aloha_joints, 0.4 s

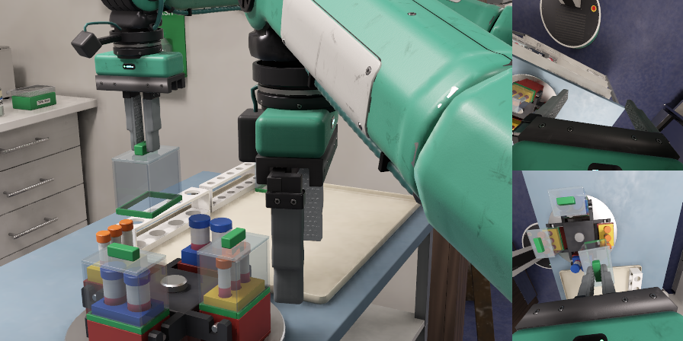R joints 109 18 -100 78 -71 91 -20, 646 -47 1121, -1 -1 -100, 98 -20 -1, 13. L joints 106 75 -81 133 -69 105 -118, 379 328 1133, 0 0 -100, 0 100 0, 110. Torso joints 641. Base. Camera 306 843 1354, 20 -94 -28, -98 -20 -2
[1.858, 1.302, -1.406, 2.323, -1.207, 1.835, -2.067, 1.00, 1.910, 0.312, -1.749, 1.368, -1.238, 1.580, -0.343, 0.12, 0.641, 0.000, 0.000, 0.000]

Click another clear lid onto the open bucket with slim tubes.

[1.859, 1.301, -1.406, 2.324, -1.205, 1.835, -2.063, 1.00, 1.872, 0.192, -1.760, 1.162, -1.250, 1.580, -0.323, 0.00, 0.641, 0.000, 0.000, 0.000]
